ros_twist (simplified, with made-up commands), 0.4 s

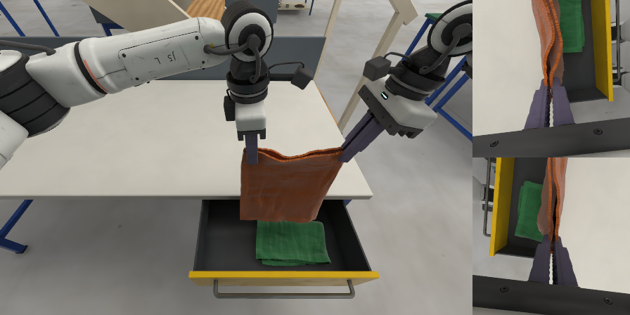R 445 -252 1018, 0 19 -98, 100 0 0, 5. L 445 -38 1010, 0 -10 -100, -100 0 0, 6. Base. Head 0 49. Camera 148 0 1353, 65 0 -76, 0 -100 0

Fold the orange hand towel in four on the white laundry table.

right_twist: {linear: {x: 0.152, y: 0.004, z: -0.047}, angular: {x: 0.00, y: -0.27, z: 0.01}}
right_gripper: {position: 0.004}
left_twist: {linear: {x: 0.141, y: 0.004, z: -0.048}, angular: {x: -0.01, y: -0.25, z: 0.00}}
left_gripper: {position: 0.000}
cmd_vel: {linear: {x: 0.000, y: 0.000}, angular: {z: 0.000}}
head: {pan: 0.00, tilt: 0.00}
